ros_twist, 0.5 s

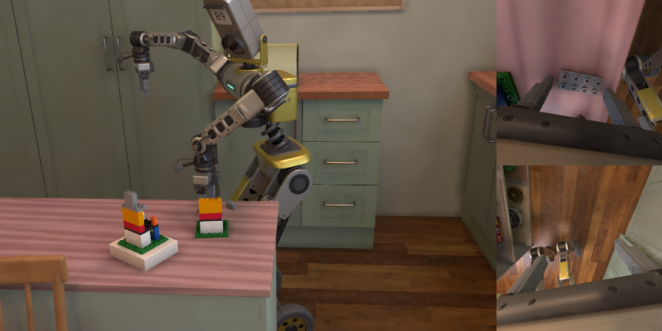R 389 -309 254, 0 0 -100, 0 -100 0, 110. L 301 337 13, -1 0 -100, -52 -85 0, 82. Base. Camera 635 1824 725, -28 -89 -36, -95 31 -3

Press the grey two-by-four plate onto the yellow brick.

right_twist: {linear: {x: 0.000, y: 0.000, z: 0.000}, angular: {x: 0.00, y: 0.00, z: 0.00}}
right_gripper: {position: 0.110}
left_twist: {linear: {x: 0.000, y: 0.000, z: 0.004}, angular: {x: 0.01, y: -0.01, z: -0.01}}
left_gripper: {position: 0.053}
cmd_vel: {linear: {x: 0.000, y: 0.000}, angular: {z: 0.000}}
